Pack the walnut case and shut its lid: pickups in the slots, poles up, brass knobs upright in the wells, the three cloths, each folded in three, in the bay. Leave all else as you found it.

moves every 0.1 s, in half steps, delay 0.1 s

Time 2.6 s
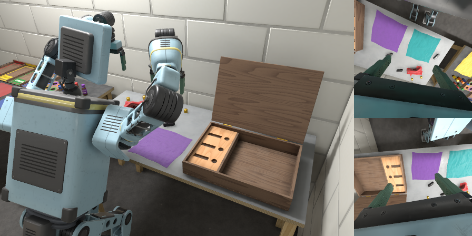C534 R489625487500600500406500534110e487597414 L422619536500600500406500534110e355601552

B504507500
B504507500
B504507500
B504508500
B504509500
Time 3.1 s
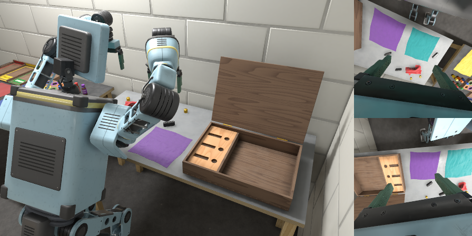C534 R486625490500600500406500534110e484597417 L419619540500600500406500534110e352601555

B504509500
B504509500
B505510499
B505510499
B505509500
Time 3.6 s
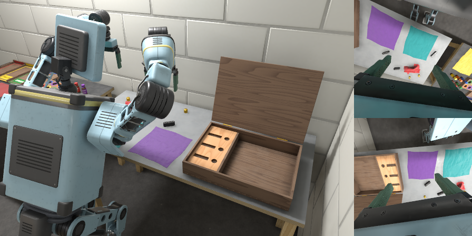C534 R482625494500600500406500534110e480597421 L415619544500600500406500535110e348601559

B505509500
B504510500
B504510499
B505509500
B505509500
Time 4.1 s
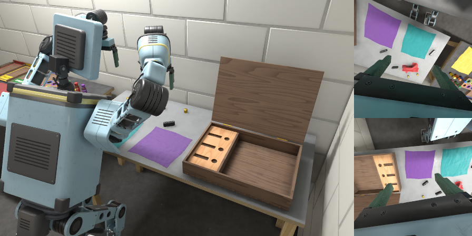C534 R478625498500600500406500534110e476597425 L411619548500600500406500535110e344601563

B504509500
B504508499
B504507500
B503507500
B503507500
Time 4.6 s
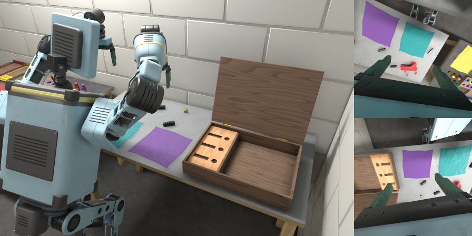C534 R475625502500600500406500534110e473597429 L408619551500600500406500535110e341601567

B503506500
B503505500
B502504500
B502503499
B501503500
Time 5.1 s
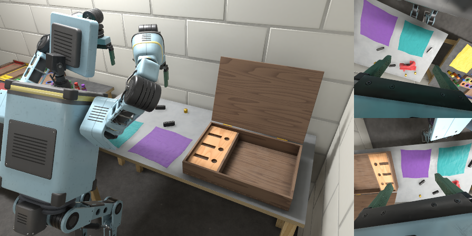C534 R473625504500600500406500534110e471597431 L406619553500600500406500535110e339601569

hold
B500501500
hold
hold
hold
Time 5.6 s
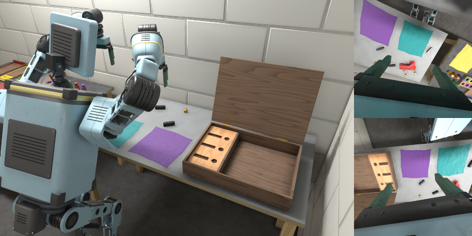C534 R472625504500600500406500534110e470597431 L405619554500600500406500535110e339601569

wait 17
R503502500
R506506500500498503500
R510510501502496507500
R516516500503496508500
R520522501505496510500e521524494
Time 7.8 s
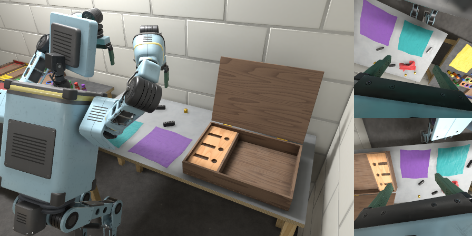C534 R474626504497600501406497533110e474600431 L405619554500600500406500535110e339601569

R521528503505494512500e525528495
R524532505505490515500e532536496
R529540507506490518500e540544497
R527548508507488519500e543552500
R524554513509486521500e546558503
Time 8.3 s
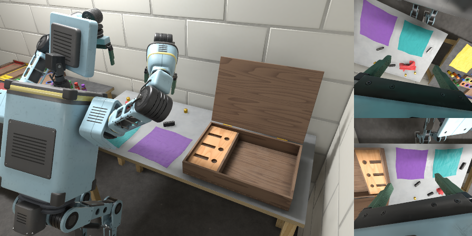C534 R480634505485599505405484526110e480607430 L405619554500600500406500535110e339601569

R522560517509484521500e546562508
R520566523510482522500
R515572526509478523500
R509574532510478522500e546576527
R504574538513476522500e543582530
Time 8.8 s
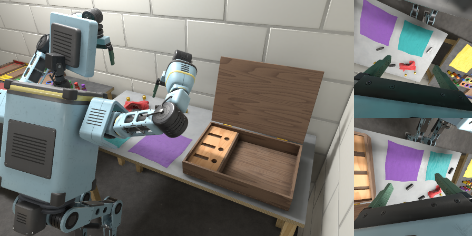C534 R486654510461592508408461506110e495629434 L405619554500600500406500535110e339601569

R499576547516474522500e541584538
R495574554515474519500e537582548
R490570563517472514500e534580559
R484564571519472511500
R479556579519470509500e522564578 Le501498498
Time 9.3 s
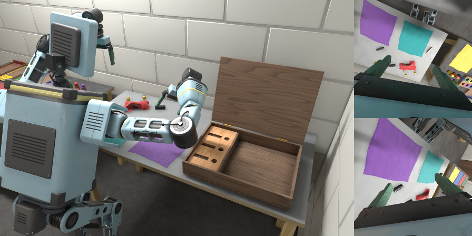C534 R485674525443582509419446477110e505651448 L405619554500600500406500535110e339601569

R474546581517470502500e519550585
R469538587518468497500e514536594
R465536586515468495500e507524599
R463528585515468489500e501510599
R460520582515468486500e496498592
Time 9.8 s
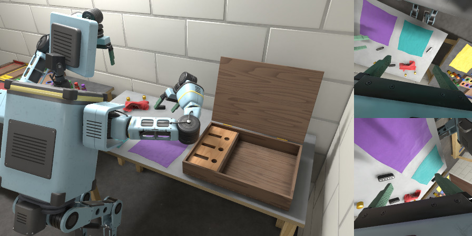C534 R477685547441581504430452447110e508660473 L405619554500600500406500535110e339600569

R460516576514468483500e492484591
R461510572513468479500e487476585
R465506568513468476500e482470585
R469502563511470475500e477462581
R474500557510472474500e475454571
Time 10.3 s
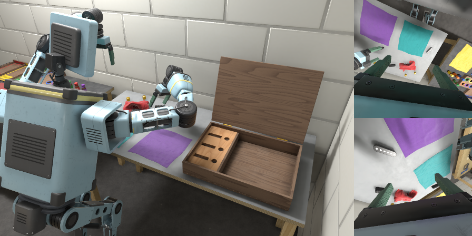C534 R467689567457590498444471422110e504653497 L405619554500600500406500535110e339600569

R478494553510474474500e473452561 Le500498500
R483492547508478473500e474456554
R490490542508480473500e472454544
R494488537508482475500e474456536
R497486531506484478500e474460533
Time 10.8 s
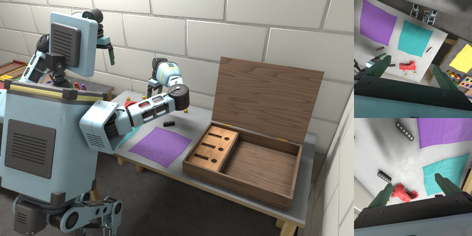C534 R463687581481598497458489410110e497641511 L405619554500600500406500535110e339601569

R499486526504486480500e475462529
R500488521504488483500e480468520
R501490520505492486500e483476517
R501492514502494489500e487484512
R501494508501496493500e492490506
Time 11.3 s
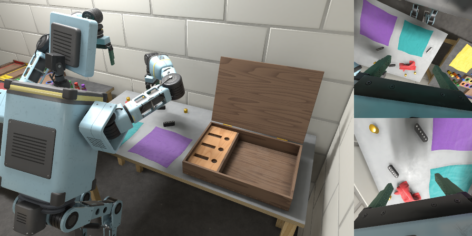C534 R462683587498600499468499405110e492633516 L405619554500600500406500535110e339600569

hold
R500500500501500498500
hold
R500500500
hold
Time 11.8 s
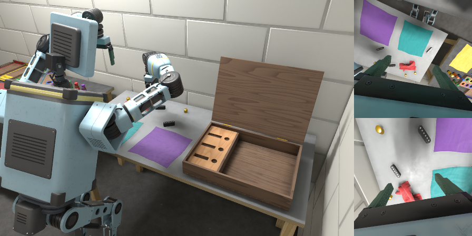C534 R463683588500600500469500405110e492632517 L405619554500600500406500535110e339600569

R502502501 L497506503
R502504504500498500500 L495514506500502500500
R501506508500496500494 L489526512500506500494
R502508513500496500500 L486536517500508500500
R504510517500496500493 L482548521500508500493
R504512520500494500500 L476558527500510500500
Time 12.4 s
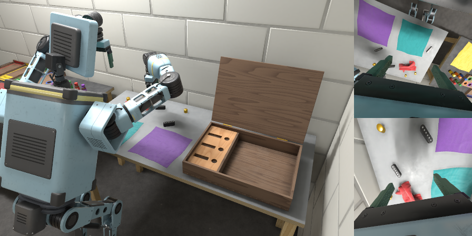C534 R463684590500600500471500404098e491634518 L403626556500600500408500539098e335605576

R504514522500492500494 L472566529500512500494
R506514524500492500500 L471570530500514500500e454528534
R507516522500492500493 L470572532500514500493e451522529
R507516522500492500500 L470572532500514500500e455530530
R506516524500492500493 L470572532500514500494e461542532
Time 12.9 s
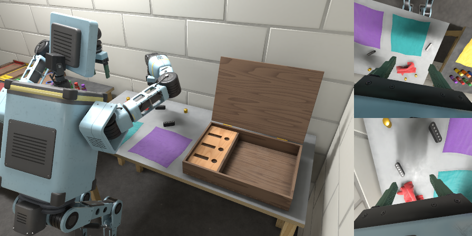C534 R465688596500600500478500402084e488636523 L395644565500600500413500550085e323614585

R506516524500492500500 L471572533500514500500e465548531
R506516524502492501493 L471572533499512502493e464546527
R506514524502492501500 L470572532499512502500e463546524
R504516522500492500493 L471572530500514500494e463546521
R506518521500492500500 L471574530500514500500e463546518
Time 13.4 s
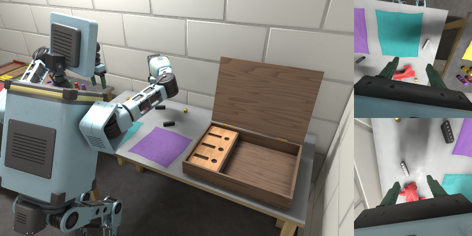C534 R467692602499600500486500401064e484639528 L387664573500600500420500560066e313627593

R507520519500494500495 L471572530500514500494
R506520518500494500500 L469572526500512500500
R504522517501494498500 L469574521500510500496
R504522514501496498500 L467574511500510500500
R504524511500496500495 L469574502500508500500
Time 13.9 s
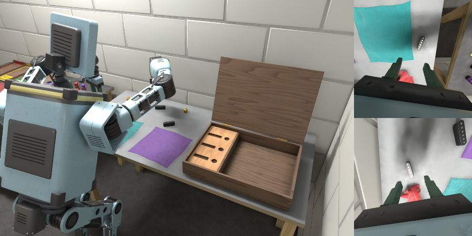C534 R468698607500600500492500400058e482642531 L379684580500600500428500569056e303640596

R502526510500496500500 L469574499500508500500e466536502
R502522510 L472566499500506500495
R502518507500498500500 L474556499500506500500
R502514504500498500497 L481544497
R502512504 L486532498500502500500
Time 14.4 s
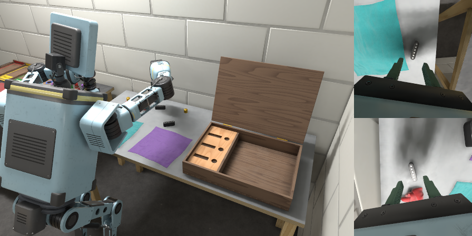C534 R469704609500600500495500400050e480646533 L371702580500600500432500574051e295649597

Re497494500 L493520499
R502504501 L497508500500502500500
R500500500
hold
hold
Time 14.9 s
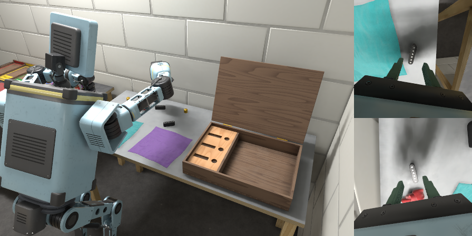C534 R469705610500600500495500400050e480645534 L370705580500600500433500575051e294650597

R500510500500498500497 L498510499502500501496
R501524498500498500492 L498522496502500501490
R501536498 L500532494
R501542498500500500496 L500536494500500500497
R500544497 L498538496
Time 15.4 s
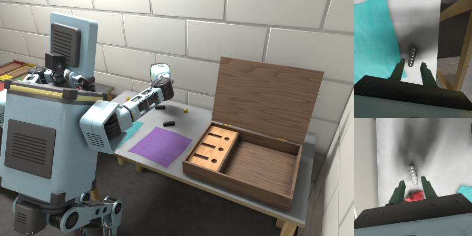C534 R469711609500600500496500400038e480649534 L370710579500600500433499575038e295653597

R498540499 L498538499
R500536500 L500532500
R502528501 L500526500
R500516500 L500514500
R500504500502500501497
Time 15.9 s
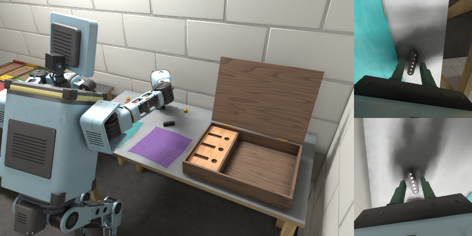C534 R469720609500600500496500400038e480653534 L370719579500600500433500575038e295658597

hold
R500500500500500500500 L500500500500502500500
L500500500
hold
hold
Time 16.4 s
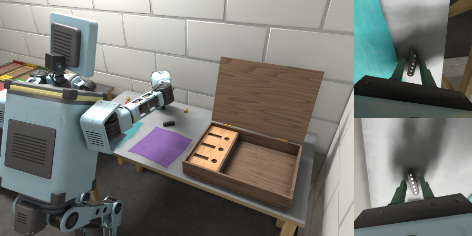C534 R469721609500600500496500400035e480653534 L370719579500600500434500575038e295658597

R500500500500500500465 L500500500500500500462
hold
hold
hold
hold
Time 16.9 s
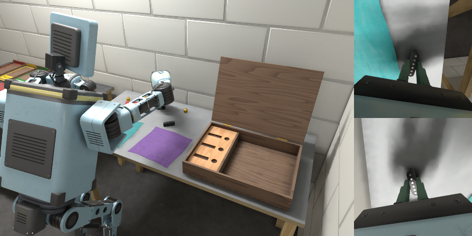C534 R469721609500600500496500400017e480653534 L370719579500600500434500575017e295658597

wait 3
R500496500 L500490500
R500492500 L500478500
R500486500 L500466500500498500500
R500484500 L500460500500496500500e500472500
R500480500 L499460502500492500500
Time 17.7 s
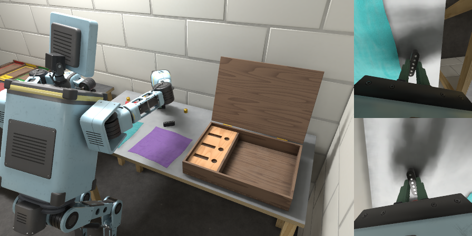C534 R469718609500600500496500400017e480652534 L370713579500600500433500574017e295654597

R498476499 L500464503500486500500
R498472496 L499472504500480500500
R498472496e503480497 L499478504500474500500
R497472495500498500500e503478497 L499482507500470500500
R492472493 L499482507500468500500
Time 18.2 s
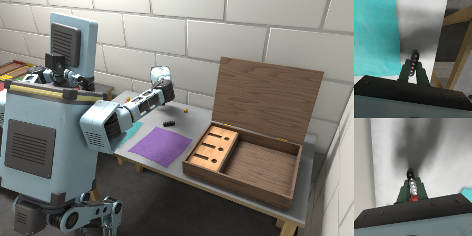C534 R468711608500600500496500400017e481648533 L369706580499600500419499559017e294650597

R491474489 L499482507500470500500
R491476486 L499482504500470500500
R491476486 L499482504500470500500
R488476487500498500500 L498482506501470498500
R486476485 L499482507501470498500
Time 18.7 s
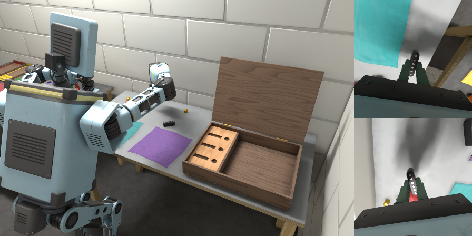C534 R466705605500600500497500400017e483644530 L369701582500600500406500534017e293648596

R488478484 L499482507500470500500
R489478485498498499500 L500482506500470500500e498484499
R489476485 L499482504500470500500e497480497
R488476484 L498482506500470500500
R488476484 L498482506498470499500
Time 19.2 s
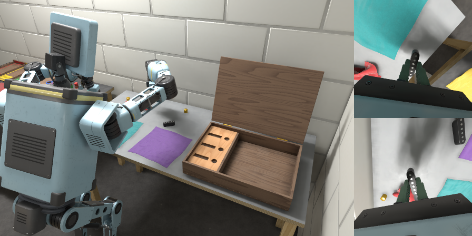C534 R462698601500600500498500400017e485640528 L369696584500600500400500506017e292644596

R488480484499498502500 L498484506500470500500
R488476487 L499482507500470500500
R486476485500498500500 L500482506500470500500
R488478484 L498482506500470500500
R489478485 L499484504500472500500
